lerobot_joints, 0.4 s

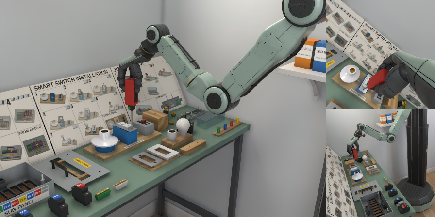R joints 30 32 97 1 -92 -1, 664 -306 1060, 0 2 -100, 88 -48 -1, 35, tips 13 28 148, 31 79 149, 8 85 150, -13 51 68. Torso joints 721. Base. Camera 292 1089 1518, 16 -92 -35, -98 -17 2
{"j1.pos": 29.9, "j2.pos": 31.7, "j3.pos": 96.8, "j4.pos": 1.4, "j5.pos": -92.1, "j6.pos": -0.5, "grip.pos": 30, "thumb_x.pos": 12.5, "thumb_y.pos": 27.8, "thumb_z.pos": 147.8, "index_x.pos": 30.6, "index_y.pos": 79.3, "index_z.pos": 149.5, "middle_x.pos": 8.4, "middle_y.pos": 84.5, "middle_z.pos": 149.7, "ring_x.pos": -13.5, "ring_y.pos": 51.3, "ring_z.pos": 67.6, "t1.pos": 720.9, "forward.pos": 0.0, "left.pos": 0.0, "turn_left.pos": 0.0}

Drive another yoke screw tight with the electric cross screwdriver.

{"j1.pos": 32.8, "j2.pos": 33.3, "j3.pos": 95.3, "j4.pos": 11.1, "j5.pos": -93.5, "j6.pos": -14.0, "grip.pos": 18, "thumb_x.pos": 30.4, "thumb_y.pos": 72.6, "thumb_z.pos": 130.4, "index_x.pos": 27.6, "index_y.pos": 59.7, "index_z.pos": 142.4, "middle_x.pos": 6.4, "middle_y.pos": 61.4, "middle_z.pos": 140.6, "ring_x.pos": -13.4, "ring_y.pos": 50.5, "ring_z.pos": 68.1, "t1.pos": 721.8, "forward.pos": 0.0, "left.pos": 0.0, "turn_left.pos": 0.0}
